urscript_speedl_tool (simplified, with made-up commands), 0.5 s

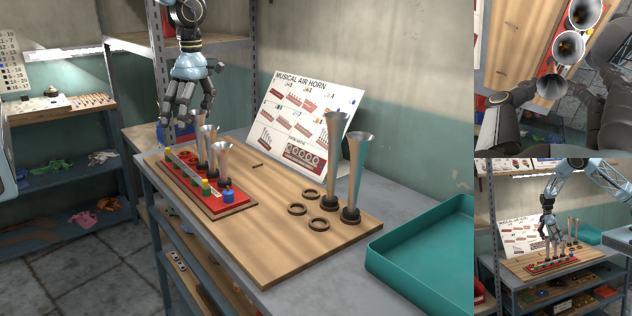R -129 299 964, -1 100 -1, -58 -1 -82, 41, tips 0 -36 176, 30 94 176, 0 29 178, -30 98 175. Base. Camera 523, -2 42 91, 100 4 0

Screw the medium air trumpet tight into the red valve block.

speedl(in_tool([0.001, 0.000, 0.000, 0.00, 0.00, 0.00]), a=5)
rq_move(182)
set_thumb([0.000, -0.033, 0.008])
set_index([0.000, 0.000, 0.000])
set_middle([0.000, 0.044, 0.015])
set_ring([0.000, 0.000, 0.000])
set_base([0.000, 0.000, 0.000])
